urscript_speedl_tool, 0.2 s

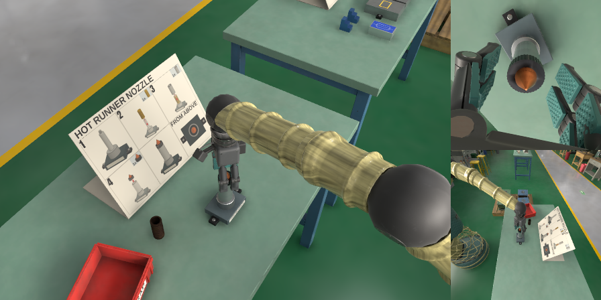R 0 913 708, 1 100 1, -22 -1 97, 66. Camera 1067, 0 75 66, 100 0 0

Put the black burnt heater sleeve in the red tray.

speedl(in_tool([-0.001, -0.001, -0.009, -0.01, -0.01, -2.11]), a=5)
rq_move(104)
